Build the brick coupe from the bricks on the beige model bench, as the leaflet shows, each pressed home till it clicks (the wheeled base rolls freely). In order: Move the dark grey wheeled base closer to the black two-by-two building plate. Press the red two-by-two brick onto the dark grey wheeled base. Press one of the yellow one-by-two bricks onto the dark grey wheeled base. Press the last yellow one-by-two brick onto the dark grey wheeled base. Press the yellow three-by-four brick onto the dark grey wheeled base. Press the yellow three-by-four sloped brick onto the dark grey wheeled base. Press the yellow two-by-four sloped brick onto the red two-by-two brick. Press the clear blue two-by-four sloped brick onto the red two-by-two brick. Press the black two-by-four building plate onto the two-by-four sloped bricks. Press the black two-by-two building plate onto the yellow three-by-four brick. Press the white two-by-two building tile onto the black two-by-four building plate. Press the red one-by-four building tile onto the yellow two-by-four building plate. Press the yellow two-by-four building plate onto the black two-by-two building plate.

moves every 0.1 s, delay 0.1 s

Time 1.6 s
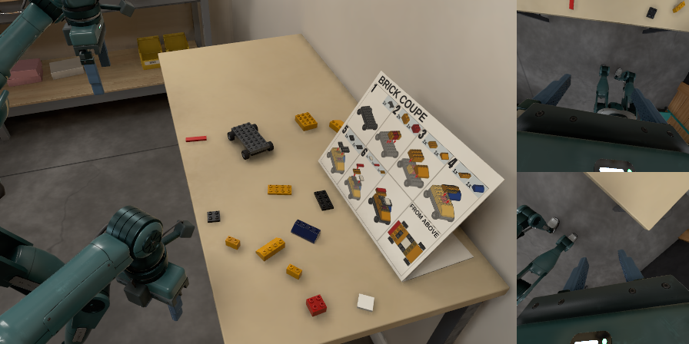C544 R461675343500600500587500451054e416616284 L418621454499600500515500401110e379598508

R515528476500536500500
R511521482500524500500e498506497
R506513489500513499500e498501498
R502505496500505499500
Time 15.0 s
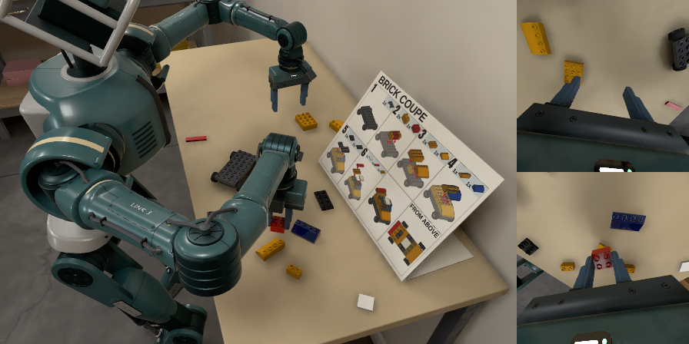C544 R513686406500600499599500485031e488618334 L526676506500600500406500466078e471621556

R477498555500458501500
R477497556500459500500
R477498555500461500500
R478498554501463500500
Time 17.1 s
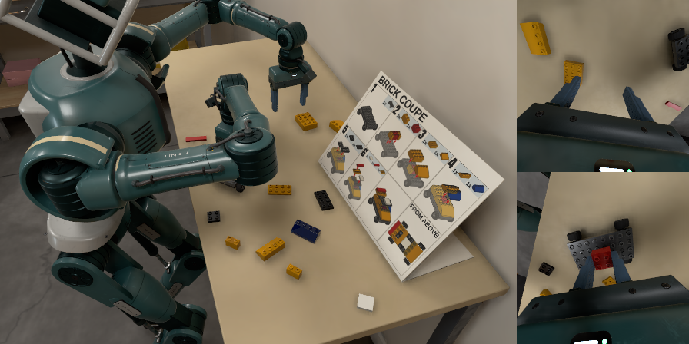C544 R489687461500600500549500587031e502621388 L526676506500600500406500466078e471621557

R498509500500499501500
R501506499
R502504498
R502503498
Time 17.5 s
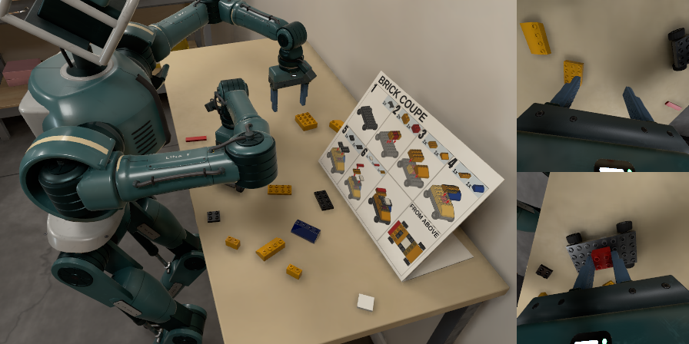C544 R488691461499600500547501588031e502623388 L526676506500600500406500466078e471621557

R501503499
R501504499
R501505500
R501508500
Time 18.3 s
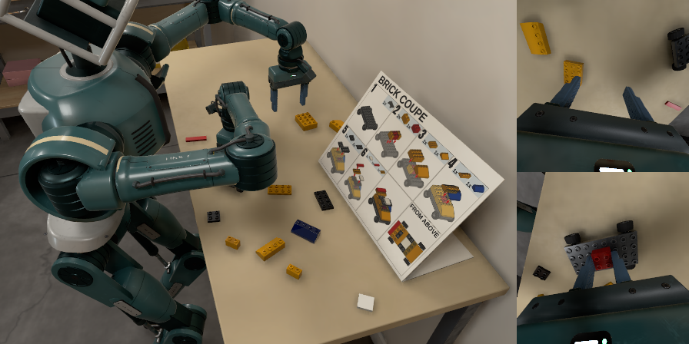C544 R488692461499600500547500588031e502624388 L525676506500600500406500466078e471621557

hold
hold
R500504499 L501500500
R500500499499500500515
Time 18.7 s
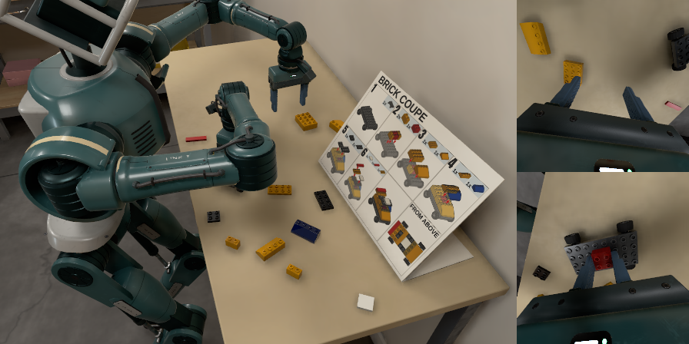C544 R488692461499600500547500588031e502624388 L525676506500600500406500466078e471621557

R500499499
hold
hold
hold
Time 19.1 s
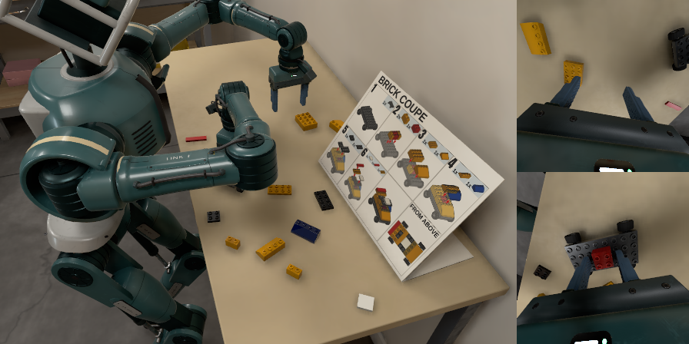C544 R488692461499600500547501588046e502623388 L526676506500600500406500466078e471621556

hold
R500490500
R500480497500502500508
R500477481500512500500
R500480464500524500500e499482463
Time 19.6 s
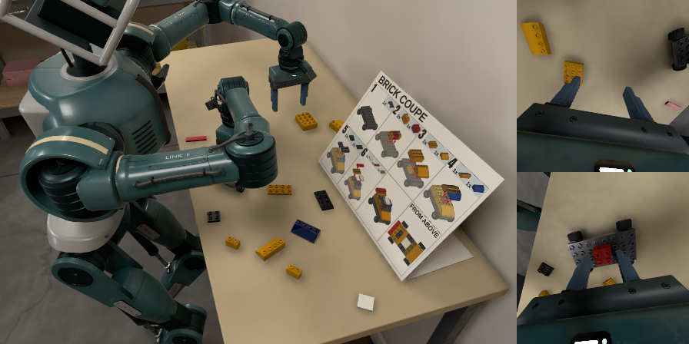C544 R488687461499600500548501588052e502621387 L526676506500600500406500466078e471621556

R500488453500534500500
R499499449500541500500
R499505449500544500500
R500507451500544500500
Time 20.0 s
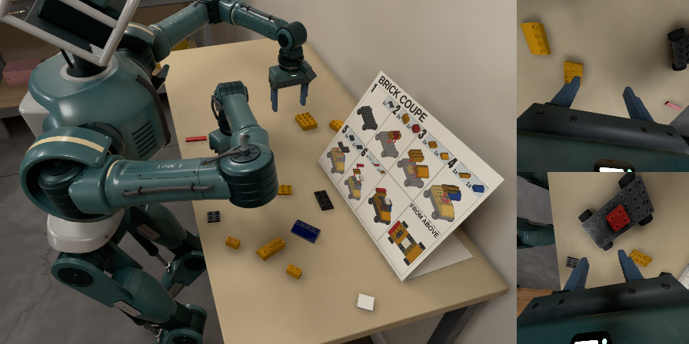C544 R489682445499600500578501562054e501616368 L526676506500600500406500466078e471621556

R500508450500544500500
R499508450499543500500
R499508450499540500500e476500453
R500508452499534500500e473501456
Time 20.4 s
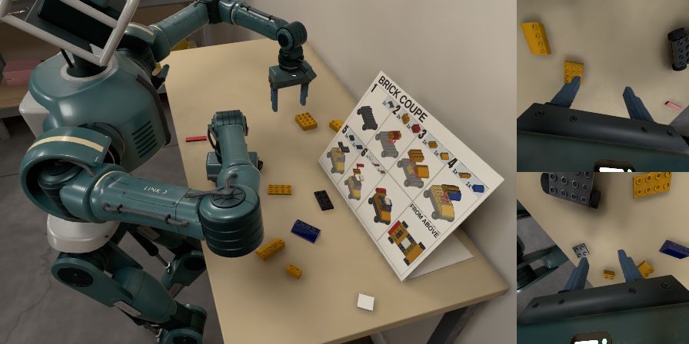C544 R489685420500600501600500491054e494616346 L526676506500600500406500466078e471621556

R500506463499523500500
R499504475499513500500
R500502488500506500500
hold
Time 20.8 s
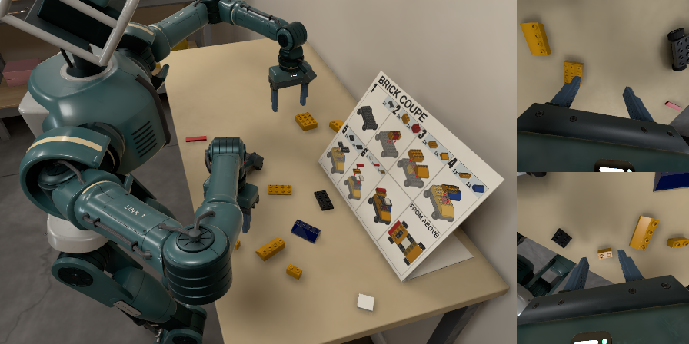C544 R489688403500600500589500455054e484617330 L526676506500600500406500466078e471621556

R500500500
hold
hold
R500508500
R500516500
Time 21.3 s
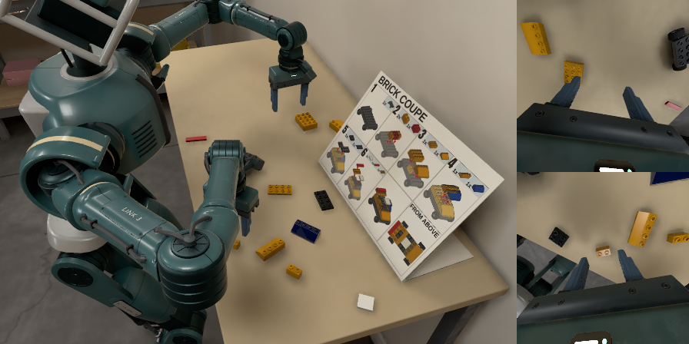C544 R489688403500600500589500454054e483618329 L526676506500600500406500466078e471621556

R500523499500499501500
R499524499500499501468
R499520499
R500513500
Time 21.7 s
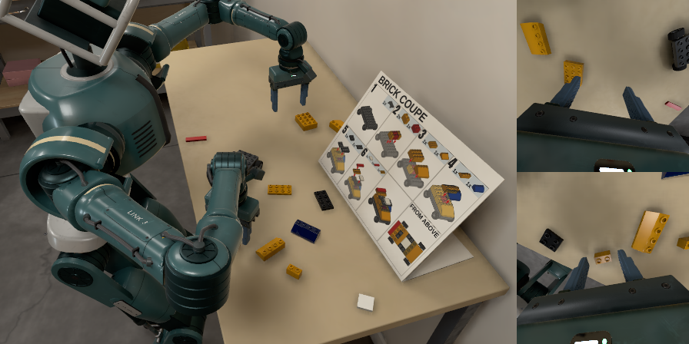C544 R488697402499600500589501455049e485623330 L526676506500600500406500466078e471621556

R500507500
hold
hold
R499495504500499500500
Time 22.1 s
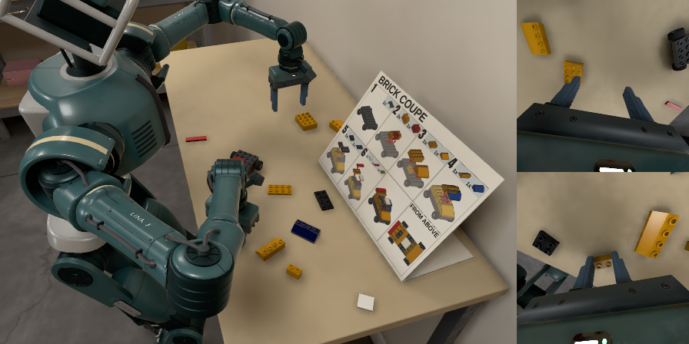C544 R488700402499600500589501455031e485624330 L526676506500600500406500466078e471621556

R498488512500497500500e508490511
R497483527500488500500
R496481540500478500500
R495482548500469500500
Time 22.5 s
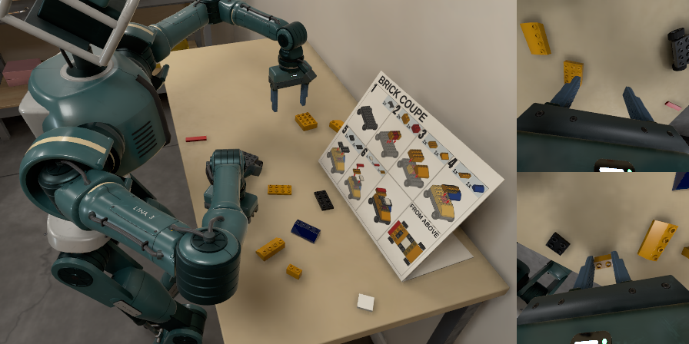C544 R488696408499600500593501462031e489621335 L526676506500600500406500466078e471621556

R494483552500463500500
R493483551500460500500
R494484550500458500500
R494485550500457500500
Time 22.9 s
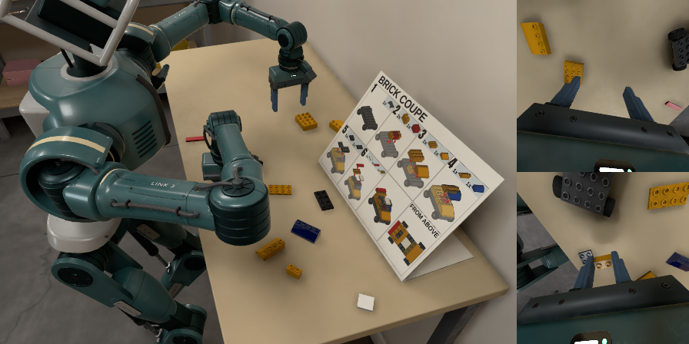C544 R485688430499600499599501515031e499618358 L526676506500600500406500466078e471621556

R494485550501458500500e506493549
R494486550501461500500
R493489550501464500500
R494497542500473500500
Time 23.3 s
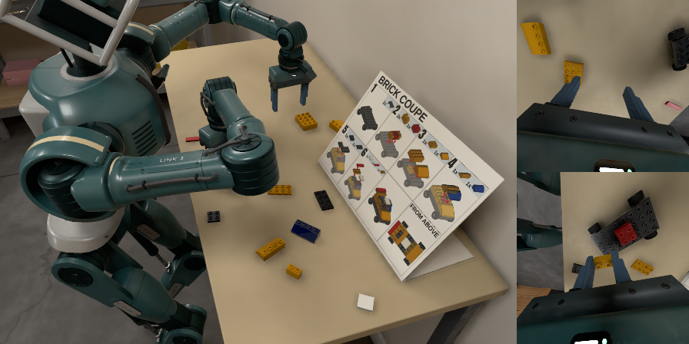C544 R482682449500600499576501565031e502615380 L526676506500600500406500466078e471621556

R497505531500483500500
R499510517501491500500
R500511505
R500506500
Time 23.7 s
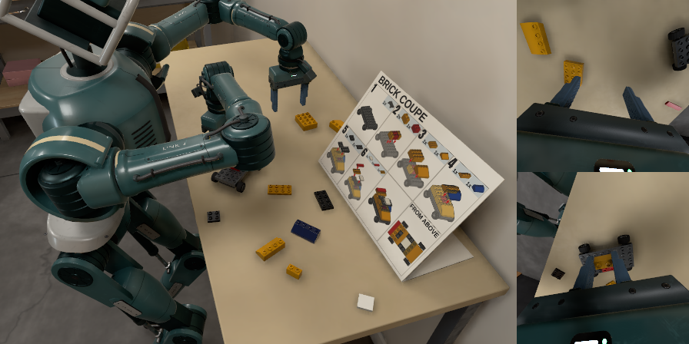C544 R480682465499600499548501588031e500618394 L526676506500600500406500466078e471621556

R500502499
hold
hold
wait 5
R503502499
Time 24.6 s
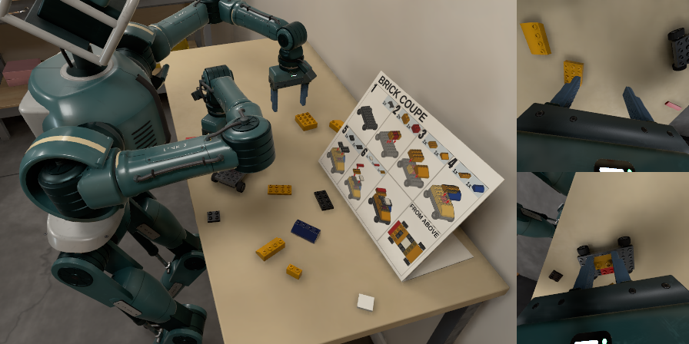C544 R480684466500600500547500588031e501618394 L526676506500600500406500466078e471621556

R505505499
R504508499
R502510499
R501509499
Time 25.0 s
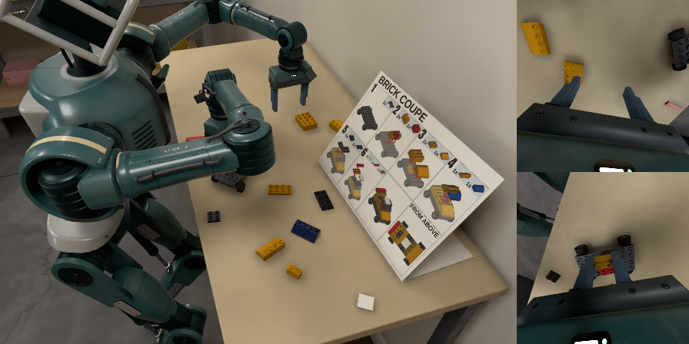C544 R481687465499600500547501588031e501620394 L526676506500600500406500466078e471621556

R501507499
R501506500
R501505500
R501504500
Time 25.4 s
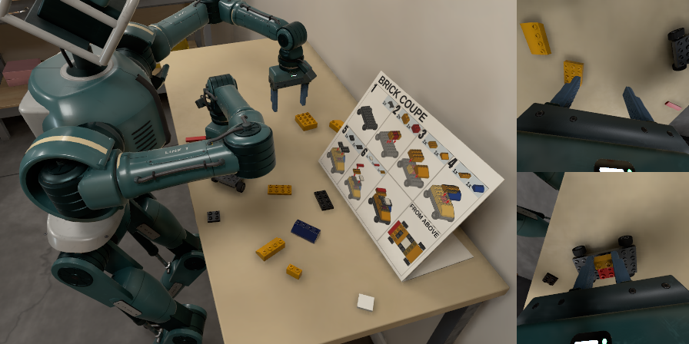C544 R482690465500600500547500588031e501621393 L526676506500600500406500466078e471621556

R501504499
R501504499
R501504500
R501504500
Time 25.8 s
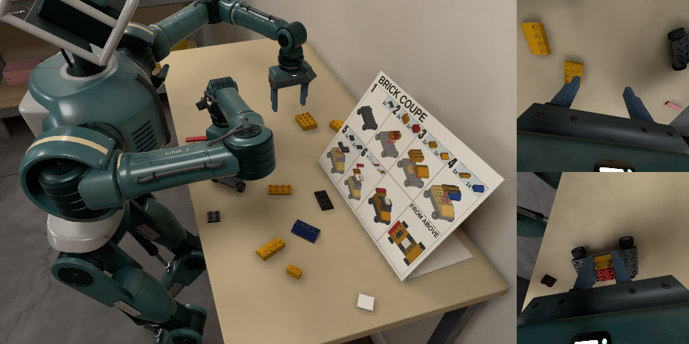C544 R482691465499600500547500588031e501622393 L526676506500600500406500466078e471621556

R501506499
R501507499
R501507499
hold
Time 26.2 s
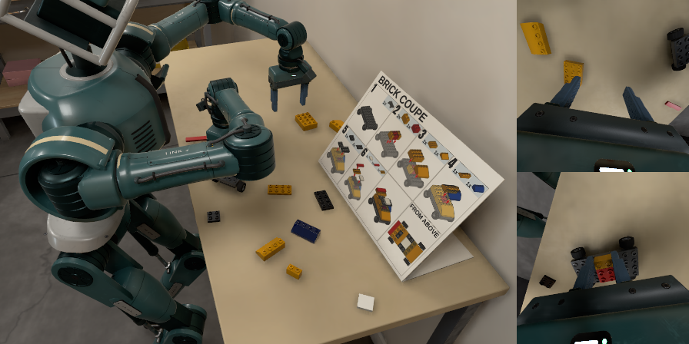C544 R482692465499600500547500588031e501623393 L526676506500600500406500466078e471621556

hold
hold
hold
R500503499
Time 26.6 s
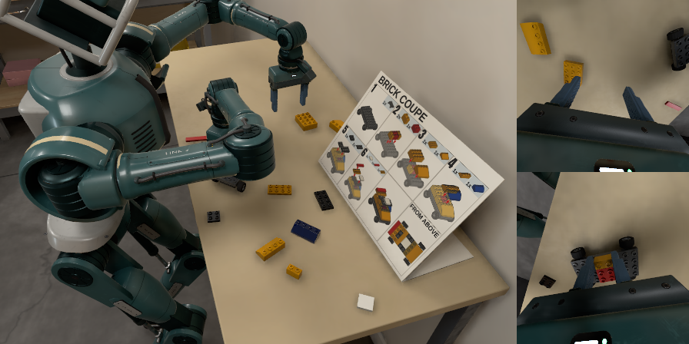C544 R482692465499600500547500588031e501623393 L526676506500600500406500466078e471621556

R500500499500500500515
R500499499
hold
hold
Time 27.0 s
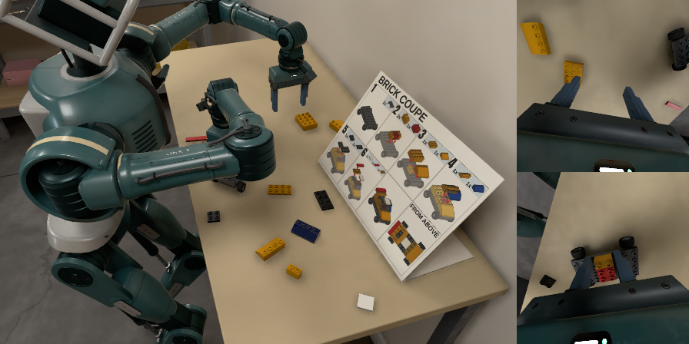C544 R482692465499600500547500588044e501623393 L526676506500600500406500466078e471621556

hold
hold
R500489500
R502479496500502500508
R509476481500508500500
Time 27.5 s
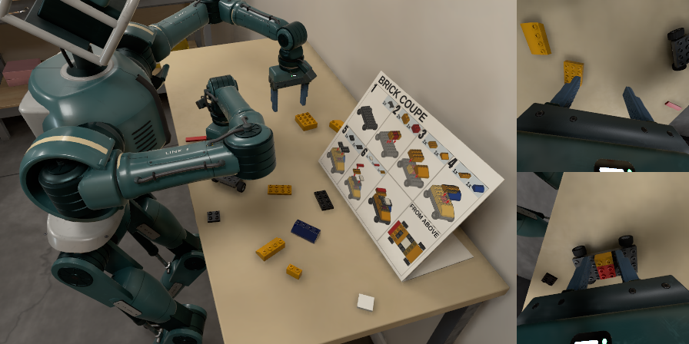C544 R482689465500600500547500588046e501622393 L526676506500600500406500466078e471621556

R516479464500516500500
R522488452500523500500
R524499446500527500500
R525505444500531500500
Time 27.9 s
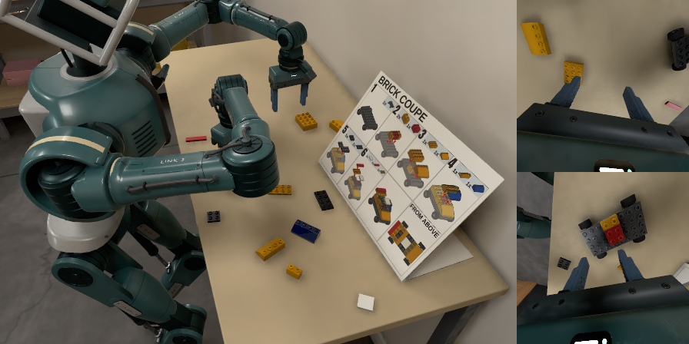C544 R490682448500600500569500572054e502617378 L526676506500600500406500466078e471621556

R525507445500534500500
R524507445500535500500e484501449
R525507445499536500500e481500452
R525507445499536500500e478502454
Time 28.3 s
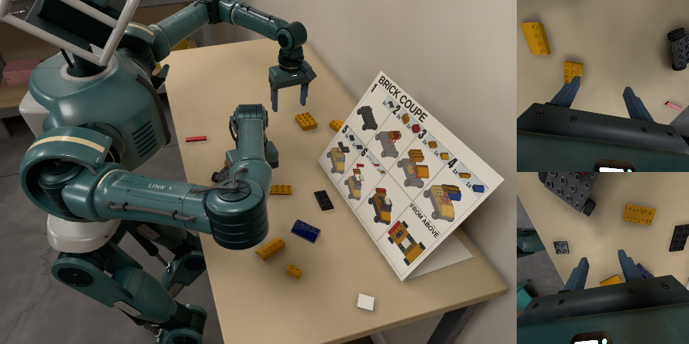C544 R501685424500600501596500528054e497617352 L526676506500600500406500466078e471621556

R525507445500535500500e476504458
R524507445500533500500e474505460
R524507445499531500500e474505465
R523507447499527500500e477505473
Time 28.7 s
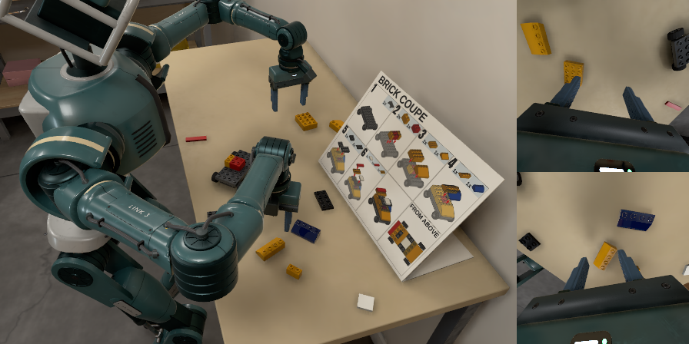C544 R513688400500600501597500476054e487619333 L526676506500600500406500466078e471621556

R522506452500521500500e480504479
R516505463500514500500
R511503475499509500500
R505501488
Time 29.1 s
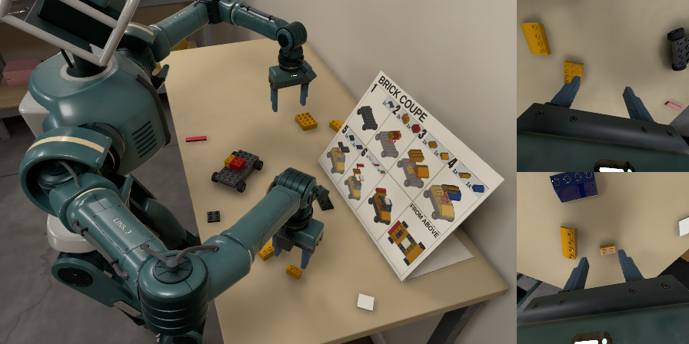C544 R521690382500600500586501449054e478621323 L526676506500600500406500466078e471621556

hold
R500500500
R500500500500500499500
hold
hold
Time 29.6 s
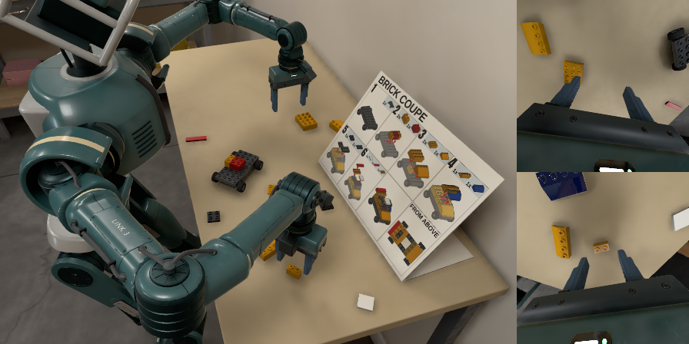C544 R522690380500600500585500447054e477621321 L526676506500600500406500466078e471621556

R500507500
R500514500501500501500
R499519500
R499520499501501500468
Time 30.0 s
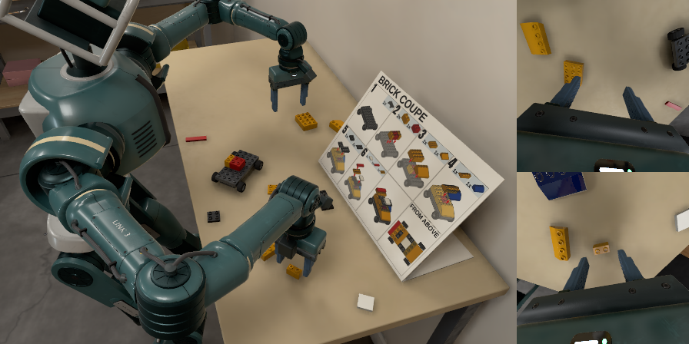C544 R522693380500600500585500447054e477622322 L526676506500600500406500466078e471621556

R500516499
R500511500
R500505500
hold
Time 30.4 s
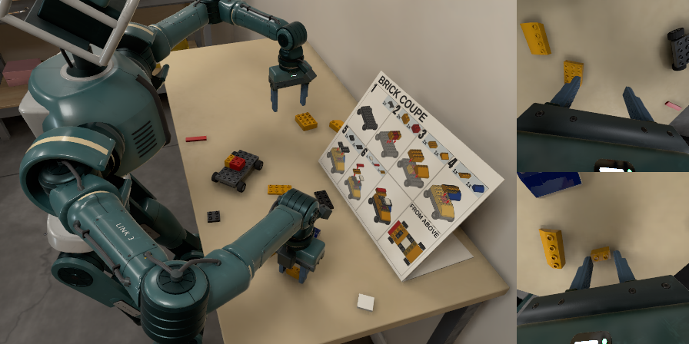C544 R522700380500600501584501446034e477626322 L526676506500600500406500466078e471621556

hold
hold
hold
R500491501
R499480503500499500500
